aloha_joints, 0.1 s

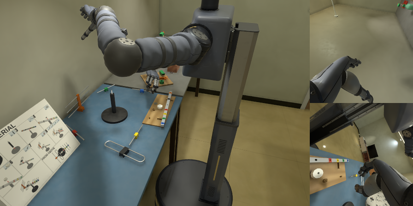R joints 43 49 -75 113 108 -52 -109, 330 -41 158, 17 51 -84, -75 62 23, 32, tips 15 24 125, 24 70 125, 6 70 125, -10 40 66, -21 40 59. L joints 117 70 -101 127 56 -26 10, 548 165 545, 79 -11 -61, -26 84 -48, 96, tips 15 12 123, 21 -106 124, 4 -106 125, -13 -107 122, -28 -104 102. Torso joints 831. Camera -51 993 792, 27 -79 -55, -95 -32 0
[2.036, 1.216, -1.767, 2.209, 0.979, -0.456, 0.183, 1.00, 0.015, 0.012, 0.123, 0.021, -0.106, 0.124, 0.004, -0.106, 0.125, -0.013, -0.107, 0.122, -0.028, -0.104, 0.102, 0.745, 0.847, -1.314, 1.965, 1.892, -0.903, -1.900, 0.33, 0.015, 0.024, 0.125, 0.024, 0.070, 0.125, 0.006, 0.070, 0.125, -0.010, 0.040, 0.066, -0.021, 0.040, 0.059, 0.831]

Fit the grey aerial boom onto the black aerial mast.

[2.036, 1.217, -1.768, 2.208, 0.979, -0.455, 0.183, 1.00, 0.015, 0.012, 0.123, 0.021, -0.106, 0.124, 0.004, -0.106, 0.125, -0.013, -0.107, 0.122, -0.028, -0.104, 0.102, 0.718, 0.838, -1.318, 1.936, 1.917, -0.998, -2.085, 0.33, 0.015, 0.024, 0.125, 0.023, 0.070, 0.125, 0.006, 0.071, 0.125, -0.010, 0.040, 0.066, -0.021, 0.040, 0.059, 0.831]
